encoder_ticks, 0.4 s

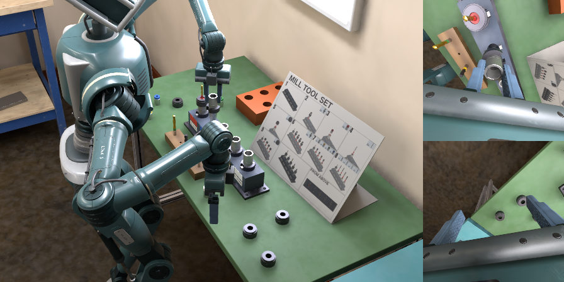R joints 120 109 -107 127 -91 105 -143, 261 -450 1029, 0 0 -100, 29 96 -1, 110. L joints 121 19 -122 115 -69 61 151, 366 56 1005, 0 1 -100, 94 -35 0, 30. Torso joints 431. Base. Camera 35 -1440 2014, 17 77 -61, 98 -21 0
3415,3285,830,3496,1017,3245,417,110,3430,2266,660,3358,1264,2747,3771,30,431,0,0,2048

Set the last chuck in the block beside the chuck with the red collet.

3415,3286,830,3495,1017,3245,416,110,3420,2257,653,3358,1252,2736,3785,18,432,0,0,2048
